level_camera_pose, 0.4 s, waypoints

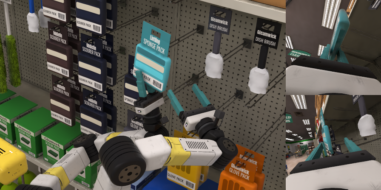R 161 798 1380, -42 -33 85, 90 -1 44, 85. L 26 795 1504, -23 -96 18, 67 -2 74, 28. Camera 2274, 2 51 86, 100 -3 0
R540699595458467585590499544085 L506699626477404518567498574028

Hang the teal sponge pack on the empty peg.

R546681595469464588594500533085 L512683632468408524561499579024
